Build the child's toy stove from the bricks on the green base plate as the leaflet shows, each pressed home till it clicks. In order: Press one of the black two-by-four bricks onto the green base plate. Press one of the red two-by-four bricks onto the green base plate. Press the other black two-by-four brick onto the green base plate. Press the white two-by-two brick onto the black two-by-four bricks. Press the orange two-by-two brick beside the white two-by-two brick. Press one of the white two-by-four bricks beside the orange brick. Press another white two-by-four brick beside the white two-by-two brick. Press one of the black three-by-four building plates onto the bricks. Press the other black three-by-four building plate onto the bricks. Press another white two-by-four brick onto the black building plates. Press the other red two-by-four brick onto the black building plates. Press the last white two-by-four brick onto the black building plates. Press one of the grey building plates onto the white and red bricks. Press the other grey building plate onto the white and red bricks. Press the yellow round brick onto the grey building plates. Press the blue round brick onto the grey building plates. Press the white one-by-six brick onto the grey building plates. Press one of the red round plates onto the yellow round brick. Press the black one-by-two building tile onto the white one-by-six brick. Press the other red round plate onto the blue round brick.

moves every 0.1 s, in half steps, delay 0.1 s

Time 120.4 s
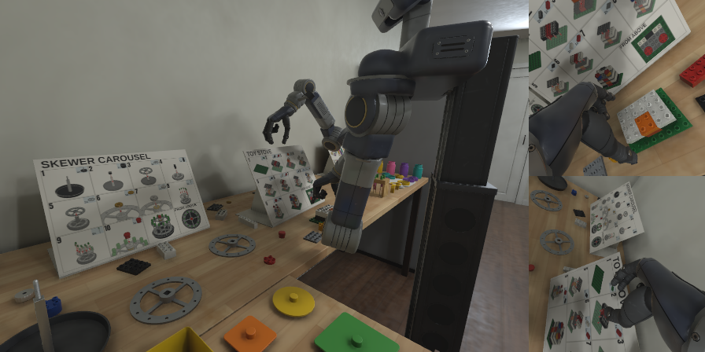C513 R518520497500600500405500469038t515520625i524573626m506573626r490540566l478539559e587520542 L563577474501600499571499430071t515512623i516397625m506456575r490460566l479461560e554570397

L490494492500496500500t500487502i500508501
L478492485500488500500t500483500i499511502
L459492473500478500500t500483496i500512501
L440494463500472500500t500487489i500512493
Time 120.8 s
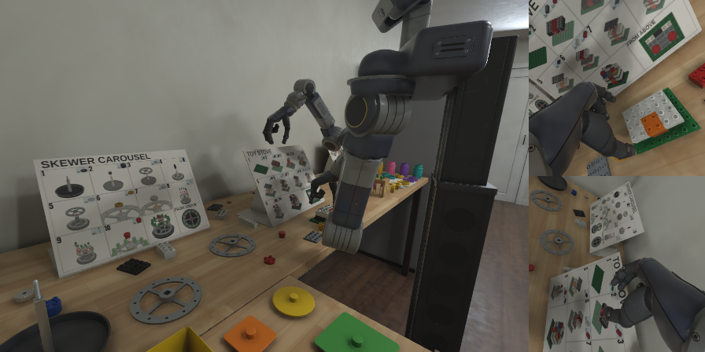C513 R518520497500600500405500469038t515520625i524573626m506573626r490540566l478539559e587520542 L559576472501600499576499435054t515499624i515404626m506456575r490460566l479461560e554570396

L428498456500468502500t501488484i500511490
L421500453500464502500t501490487i501512483
L416500450500462500500i501510488
L416502448500462500500i501503492
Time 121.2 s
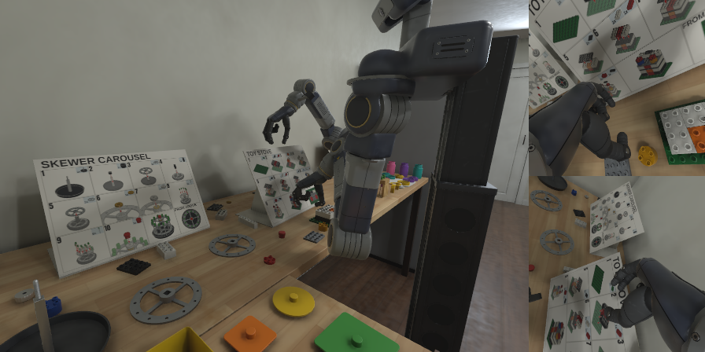C513 R518520497500600500405500469038t515520625i524573626m506573626r490540566l478539559e587520542 L543576462501600500590499457030t516484608i516421612m506456575r490460566l479461560e556571389

L414502449499462502500t500498499i500503498
L412502449499462502500t500499500
L411502447500462500500i500502500
L409502446500464502500
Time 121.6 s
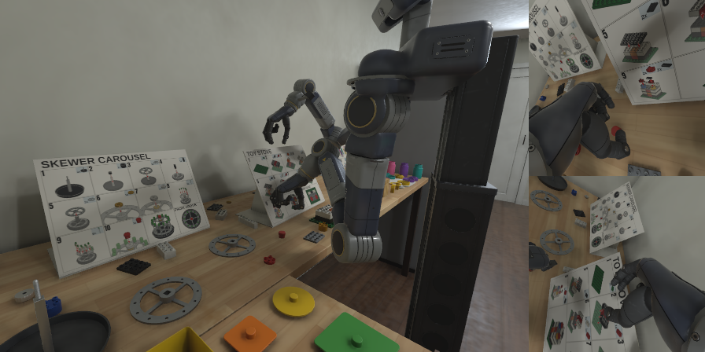C513 R518520497500600500405500469038t515520625i524573626m506573626r490540566l478539559e587520542 L523576451501600500599499485026t516481606i516425608m506456575r490460566l479461560e559571385

L407502446500464502500
L409502446498464500500
L409500446499464502500
L407500446500464502500
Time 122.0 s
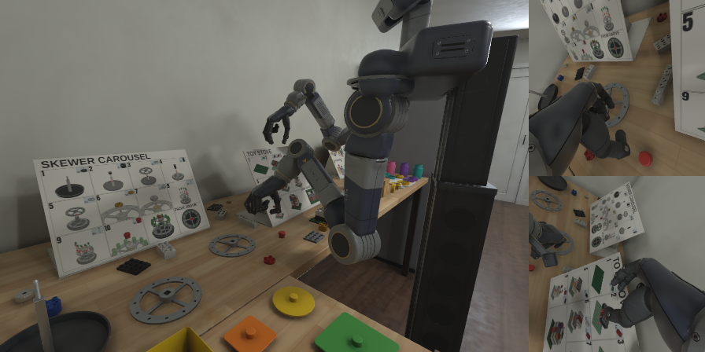C513 R518520497500600500405500469038t515520625i524573626m506573626r490540566l478539559e587520542 L502577439501600500599499513026t516481607i516425607m506456575r490460566l479461560e558571386

L406502444500464502500
L406502444500464502500
L409502446500464502500
L409500446499464502500e445488521
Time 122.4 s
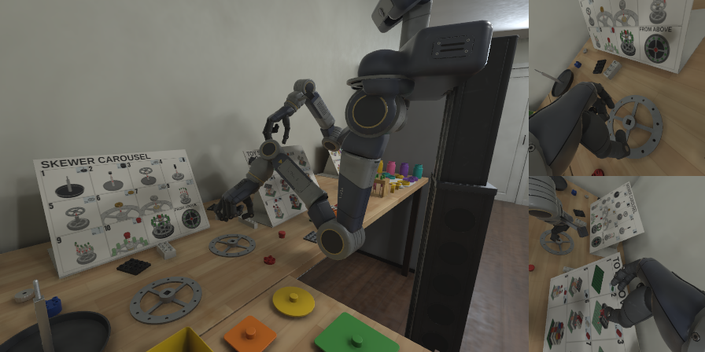C513 R518520497500600500405500469038t515520625i524573626m506573626r490540566l478539559e587520542 L480578426501600500592499540026t516481607i516425607m506456575r490460566l479461560e552570391

L407500446499464502500
L407502446500464502500
L409502446500464500500
L409500446498464500500
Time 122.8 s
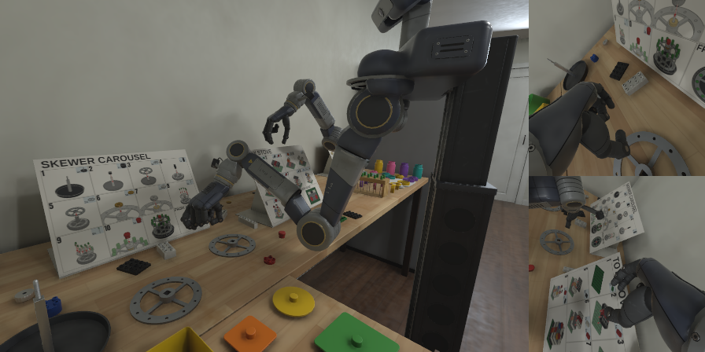C513 R518520497500600500405500469038t515520625i524573626m506573626r490540566l478539559e587520542 L459578414501600500577499564026t516481607i516425607m506456575r490460566l479461560e539567395

L407502446499466502500
L407504448500464502500
L409508448500464502500
L412514449499466502500
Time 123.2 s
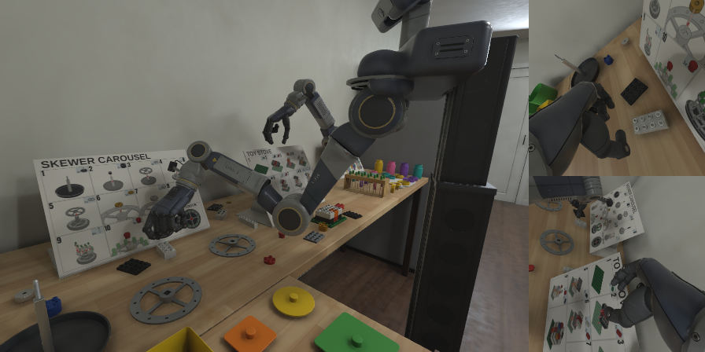C513 R518520497500600500405500469038t515520625i524573626m506573626r490540566l478539559e587520542 L438579402501600500556499583026t516481607i516425607m506456575r490460566l479461560e524559399

L426524456499470502500
L445532468500476502500
L469536481500486502500
L486532493
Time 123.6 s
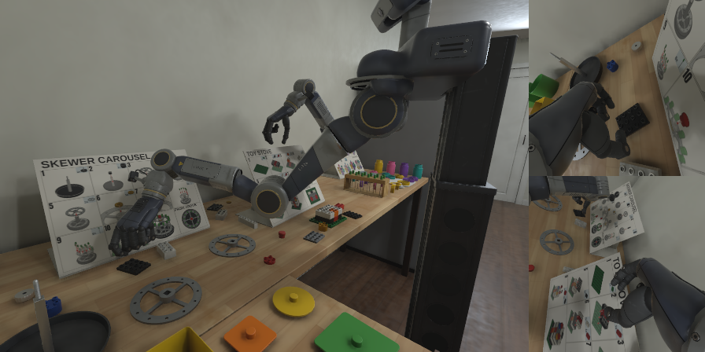C513 R517520497500600500405500469038t515520625i524573626m506573626r490540566l478539559e587520542 L423585394501600500538499593026t516481607i516425607m506456575r490460566l479461560e510548400

L498518499499498502500
hold
hold
hold
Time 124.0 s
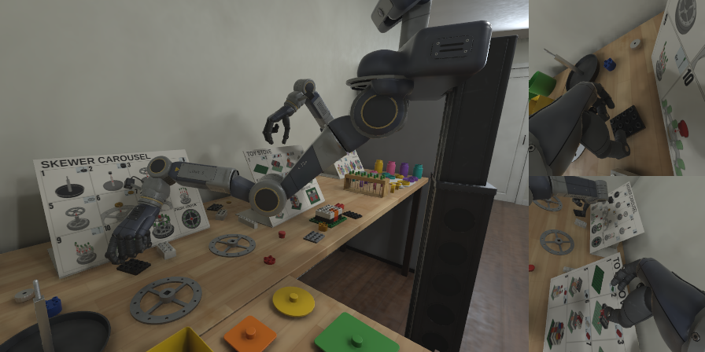C513 R518520497500600500405500469038t515520625i524573626m506573626r490540566l478539559e587520542 L422589393500600500536500593026t516481607i516425607m506456575r490460566l479461560e508547400

hold
L502498501
L503498503
hold
hold
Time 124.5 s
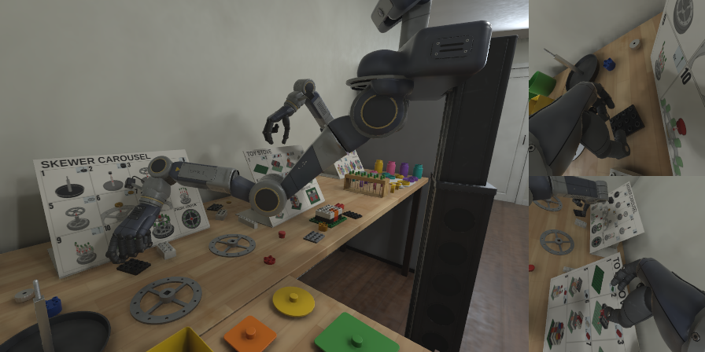C513 R518520497500600500405500469038t515520625i524573626m506573626r490540566l478539559e587520542 L422589394500600500536500593026t516481607i516425607m506456575r490460566l479461560e509547400

hold
L503504497
L504510499
L504518499
L504520499
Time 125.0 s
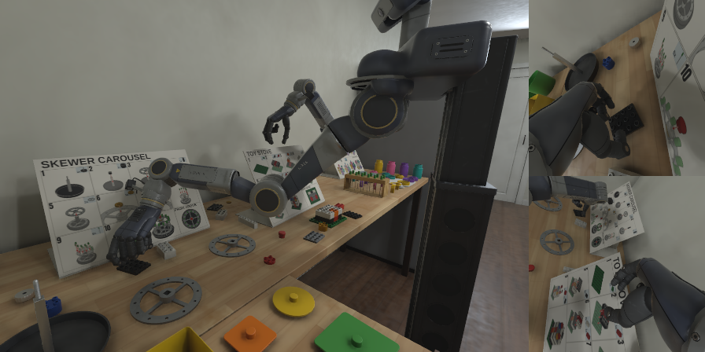C513 R518520497500600500405500469038t515520625i524573626m506573626r490540566l478539559e587520542 L422591394500600500536500593026t516481607i516425607m506456575r490460566l479461560e509547400

L504518499
L502514500
L502508500
L501502498
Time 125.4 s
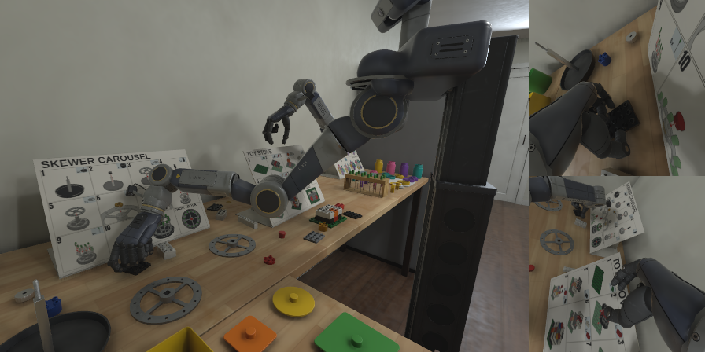C513 R518520497500600500405500469038t515520625i524573626m506573626r490540566l478539559e587520542 L422595394500600500536500593026t516481607i516425607m506456575r490460566l479461560e509548400

hold
hold
Lt500496500i500504500
Li500505500
Li501505500
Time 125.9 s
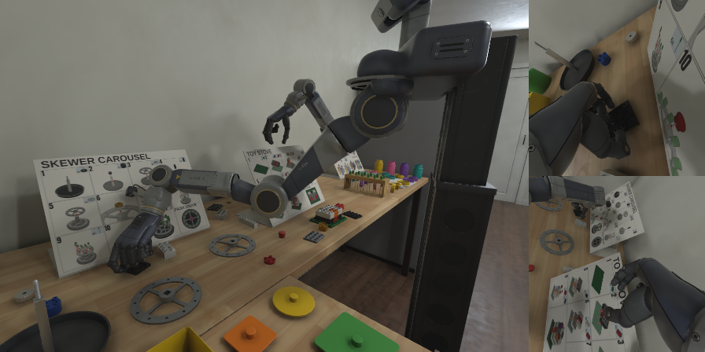C513 R518520497500600500405500469038t515520625i524573626m506573626r490540566l478539559e587520542 L422595393500600500536500593025t516481607i516426607m506456575r490460566l479461560e509548400

Lt500501500i500501500
Lt500498499i500503499m500500498r500500499l500500499
Lt501496498i501505498m500500497r500500497l501500497
Lt501494498i501506498m500500497
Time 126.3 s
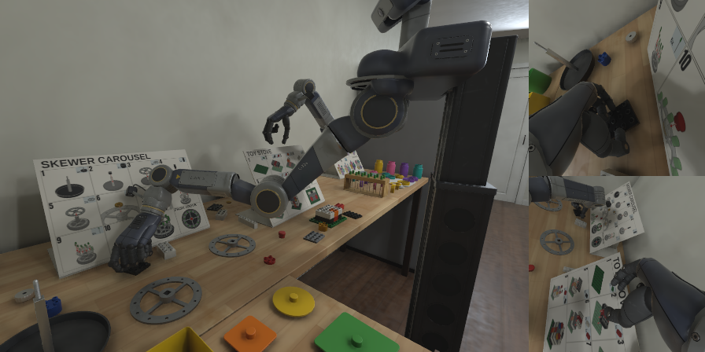C513 R518520497500600500405500469038t515520625i524573626m506573626r490540566l478539559e587520542 L422595393500600500536500593021t516479607i517430607m506456574r490460566l478461559e509548400

Lt500497499i500504499m500500497r500500497l501499497
Lm500500497r500500497l501500497
Li501503499m500500497
Lm501500497r500500497l500500498
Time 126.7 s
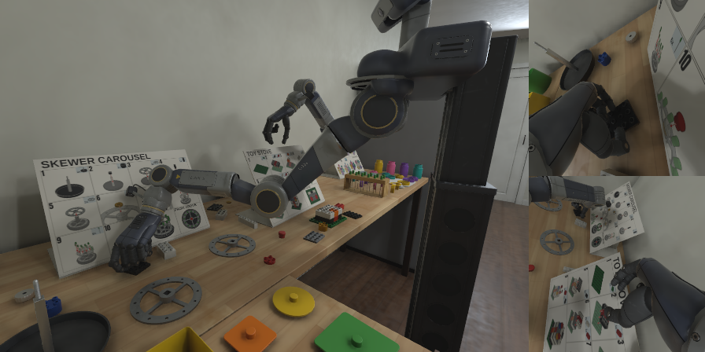C513 R518520497500600500405500469038t515520625i524573626m506573626r490540566l478539559e587520542 L422595393500600500536500593020t517478606i517430607m506456570r490460562l479460556e509548400

Lt500498499m501500497r500499498
hold
L502498500i500504499m500499498l500499499
L502492500r499499499
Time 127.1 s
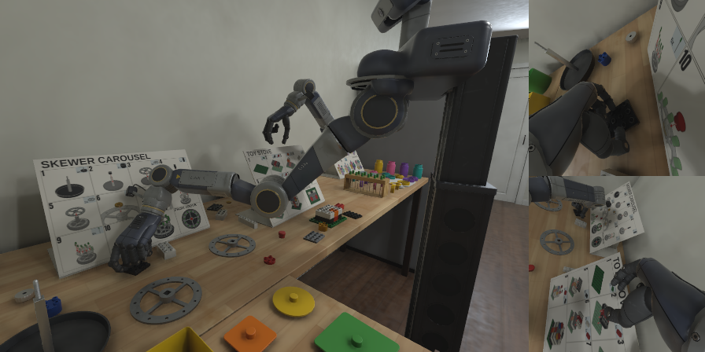C513 R518520497500600500405500469038t515520625i524573626m506573626r490540566l478539559e587520542 L422595393500600500536500593020t517477606i517430608m507456566r490459559l479460554e509548400

L502482500
L504474501500504502500
L506472501500508502500
L511474502500514500500
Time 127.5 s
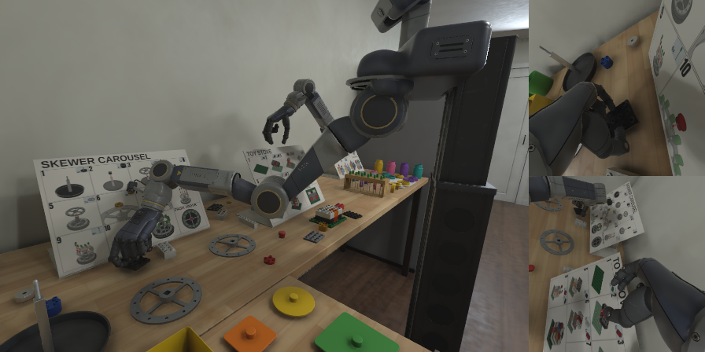C513 R517520497500600500405501469038t515520625i524573626m506573626r490540566l478539559e587520542 L423591394500600500538500592020t517477606i517430608m507455565r490459558l478459553e510548400

L513474503500522500500
L515480505500530500500
L517484504500534500500
L521486503500536500500
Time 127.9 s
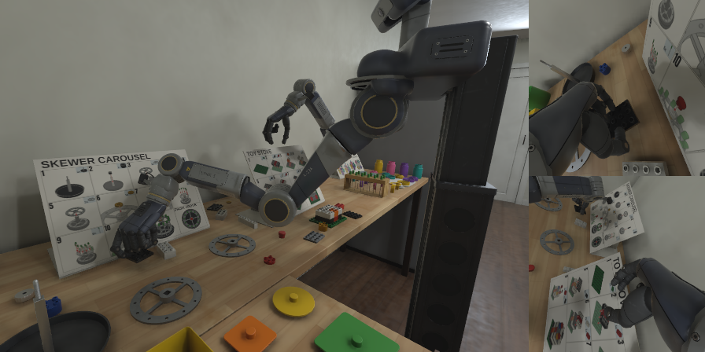C513 R518520497500600500405500469038t515520625i524573626m506573626r490540566l478539559e587520542 L425586395500600500555500584020t517477606i517430608m507455565r490459558l478459553e514553398

L522490505500536500500
L522492505500536500500
L522492505500536500500
L522490505500536500500
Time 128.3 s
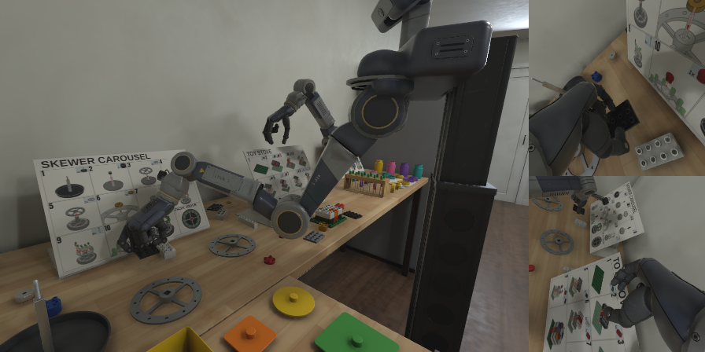C513 R518520497500600500405500469038t515520625i524573626m506573626r490540566l478539559e587520542 L430584396500600500576500565020t517477606i517430608m507455565r490459558l478459553e522559395

L522492505501536498500
L524492505502536500500
L524490505500536500500
L524490507500536500500
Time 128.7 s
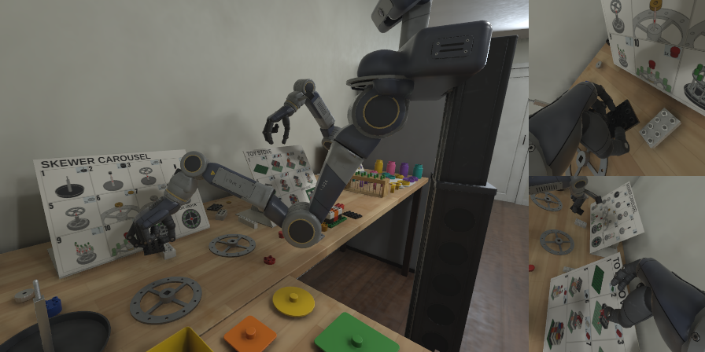C513 R518520497500600500405500469038t515520625i524573626m506573626r490540566l478539559e587520542 L435583397500600500591500541020t517477606i517430608m507455565r490459558l478459553e528563392

L524492507500536500500
L524492505500536500500
L524490507500536500500
L524492507502536500500
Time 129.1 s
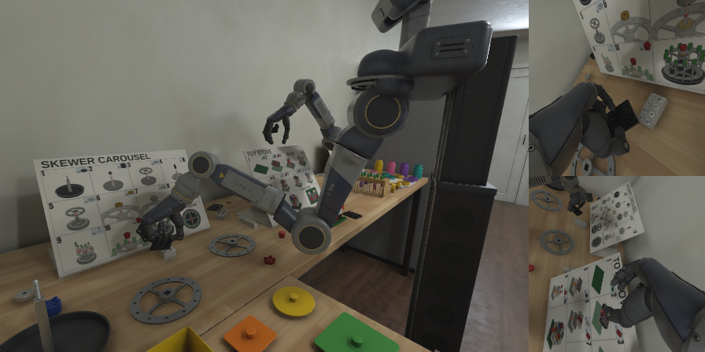C513 R518520497500600500405500469038t515520625i524573626m506573626r490540566l478539559e587520542 L439581399500600500599500514020t517477606i517430608m507455565r490459558l478459553e533566389

L524492507502536500500
L524492505500536500500
L524490505500536500500
L524490505500536500500
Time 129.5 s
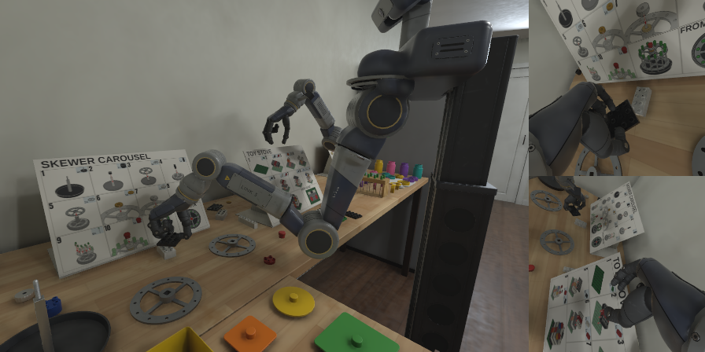C513 R518520497500600500405500469038t515520625i524573626m506573626r490540566l478539559e587520542 L445579400500600500599500486020t517477606i517430608m507455565r490459558l478459553e536567387

L522492505500536500500
L522492505502534500500
L520492506502532500500
L515494505500524498500
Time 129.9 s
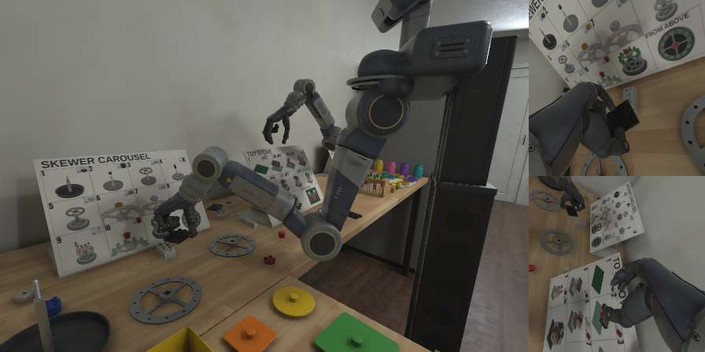C513 R518520497500600500405500469038t515520625i524573626m506573626r490540566l478539559e587520542 L449577402500600500591500459020t517477606i517430608m507455565r490459558l478459553e537567385

L511496502500514498500
L506498501500508500500
hold
hold
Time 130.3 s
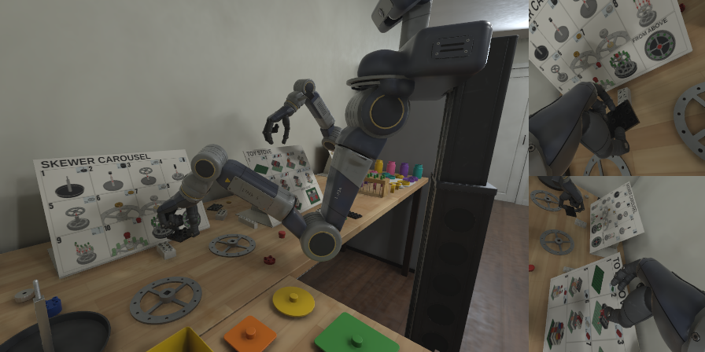C513 R518520497500600500405500469038t515520625i524573626m506573626r490540566l478539559e587520542 L451577402500600500587500450020t517477606i517430608m507455565r490459558l478459553e536567385

L502498500
R502488500e500490500 L502488500t499498499i501504498e499488494
R502472500e500472500 L500472500e499472494
R503460497e500460500 L501458498e498460499
R504454499e498456500 L502454500e496458501
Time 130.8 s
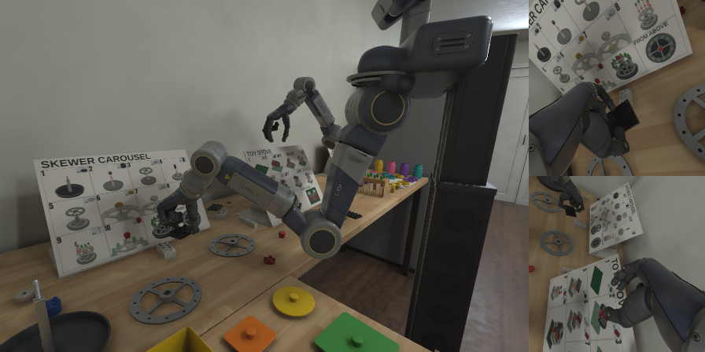C513 R517517497500600500405500469038t515520625i524573626m506573626r490540566l478539559e587517542 L451574402500600500587500450020t516477606i517430608m507455565r490459558l478459553e536564384

R502454500e498458499 L502454500e496458501
R502464500e500464498 L502464500e502460501
R502480500e504480499 L502480500e504474501
hold
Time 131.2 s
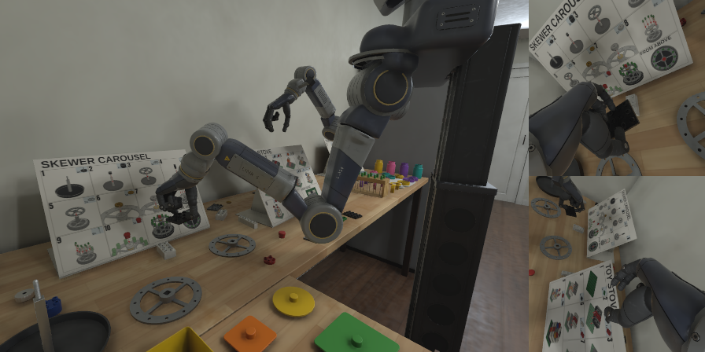C513 R518508497500600500405501469038t515520625i524573626m506573626r490540566l478539559e587507542 L451564402500600500587500450020t516477606i517430607m507455565r490459558l478459553e536555384

hold
hold
hold
hold
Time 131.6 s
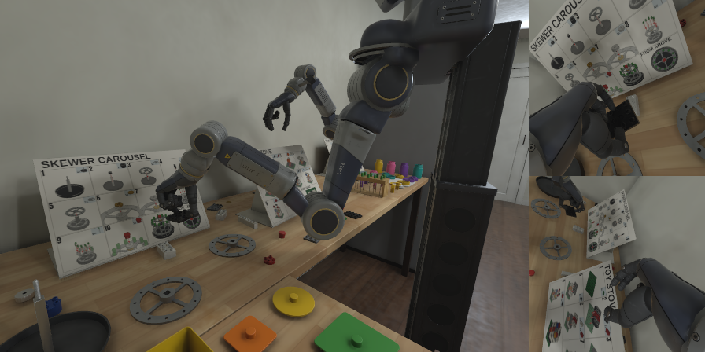C513 R518507497500600500405500469038t515520625i524573626m506573626r490540566l478539559e587507542 L451564402500600500587500450020t516477606i517430607m507455565r490459558l478459553e536554384

B499501496
B496503485
B493505471
B490508457
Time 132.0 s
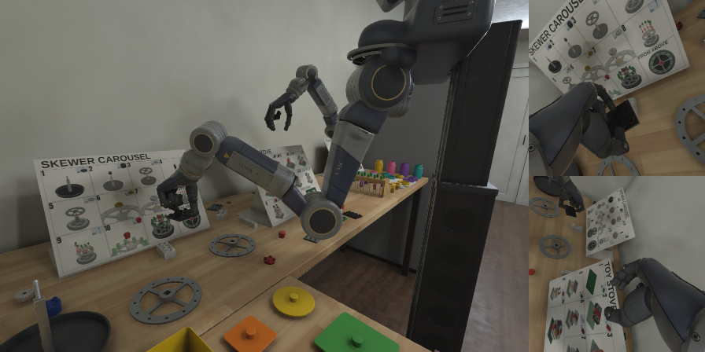C513 R520507498501600500404501472038t515520625i524573626m506573626r490540566l478539559e590507541 L451564406500600500585500448020t516477606i517430607m507455565r490459558l478459553e536554385

B487510446
B485512437
B484513432
B483513430
